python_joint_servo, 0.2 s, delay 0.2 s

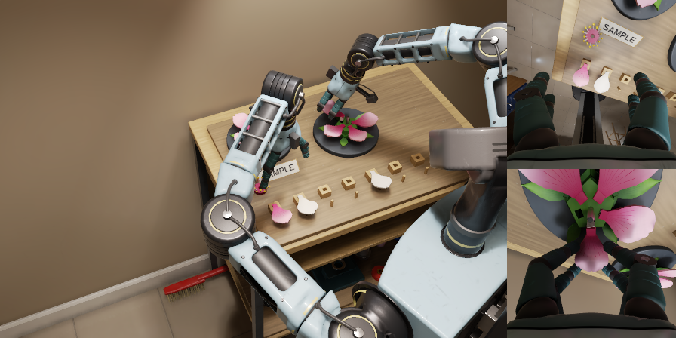R joints -50 139 29 87 -58 46 97, 590 -313 92, 30 8 -95, -26 97 0, 30, tips 19 -23 131, 19 23 131, -19 24 130, -19 -23 130. L joints 97 8 -82 74 -85 101 -23, 487 -20 176, 0 0 -100, 0 -100 0, 112, tips 19 66 131, 19 -66 131, -19 -66 131, -19 66 131. Torso joints 652. Base. Camera -89 569 1132, 48 -43 -76, -67 -74 -1
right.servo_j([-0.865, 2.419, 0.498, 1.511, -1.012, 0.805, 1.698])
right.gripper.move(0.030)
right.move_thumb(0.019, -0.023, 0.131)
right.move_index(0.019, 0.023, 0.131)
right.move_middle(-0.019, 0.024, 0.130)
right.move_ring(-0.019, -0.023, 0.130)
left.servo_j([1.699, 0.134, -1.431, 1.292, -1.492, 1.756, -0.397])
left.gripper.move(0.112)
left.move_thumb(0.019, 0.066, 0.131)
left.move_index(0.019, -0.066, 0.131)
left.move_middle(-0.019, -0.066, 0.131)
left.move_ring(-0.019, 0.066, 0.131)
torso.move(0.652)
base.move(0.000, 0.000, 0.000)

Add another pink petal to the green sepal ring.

right.servo_j([-0.902, 2.426, 0.505, 1.488, -0.998, 0.801, 1.677])
right.gripper.move(0.016)
right.move_thumb(0.018, -0.015, 0.128)
right.move_index(0.019, 0.011, 0.127)
right.move_middle(-0.019, 0.013, 0.128)
right.move_ring(-0.019, -0.014, 0.127)
base.move(0.000, 0.000, 0.001)
